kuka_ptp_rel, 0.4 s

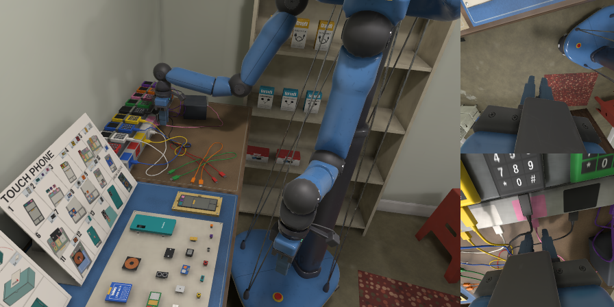R joints 24 17 81 0 -99 -1, 503 -407 53, 0 0 -100, -39 -92 0, 21. L joints 46 2 113 0 -115 -92, 325 468 112, 0 0 -100, -72 -70 0, 13. Torso joints 786. Base. Camera 656 936 792, -28 -78 -55, -96 28 8

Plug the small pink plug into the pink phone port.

R: PTP_REL {A1 6.50, A2 -1.91, A3 11.55, A4 0.51, A5 -9.66, A6 -6.41}
L: PTP_REL {A1 -0.34, A2 -0.02, A3 0.10, A4 -0.12, A5 -0.06, A6 0.29}
